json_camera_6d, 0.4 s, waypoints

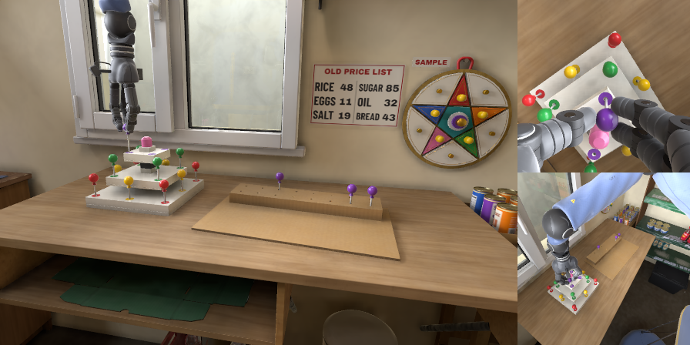R -369 -135 922, -3 97 26, -64 -22 74, 14, tips 0 -19 176, 15 17 177, -15 19 178. Base. Camera 1196, 2 -96 -26
{"arm": {"position": [-0.369, -0.135, 0.922], "rotation": [-0.768, 0.141, -0.625, -0.639, -0.219, 0.737], "gripper": 0.014, "thumb": [0.000, -0.019, 0.176], "index": [0.015, 0.017, 0.177], "middle": [-0.015, 0.019, 0.178]}, "base": [0.000, 0.000, 0.000]}

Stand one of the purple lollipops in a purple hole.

{"arm": {"position": [-0.369, -0.125, 0.925], "rotation": [-0.770, 0.143, -0.622, -0.637, -0.233, 0.735], "gripper": 0.001, "thumb": [0.000, -0.013, 0.174], "index": [0.015, 0.014, 0.176], "middle": [-0.015, 0.013, 0.176]}, "base": [0.000, 0.000, 0.000]}
